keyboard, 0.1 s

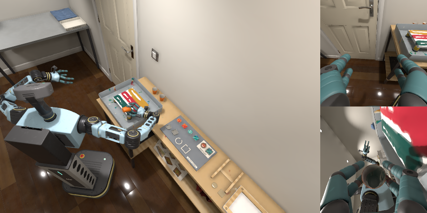R -164 1038 761, -93 1 38, -9 97 -24, 37, tips 19 -27 131, 19 27 131, -19 27 131, -19 -27 131. L -678 977 1005, 63 52 58, 67 0 -74, 100, tips 19 58 131, 19 -58 131, -19 -58 131, -19 58 131. Base. Camera 1174, 6 79 60, 100 -8 0

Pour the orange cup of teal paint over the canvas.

R> d1 r2 i2 l3
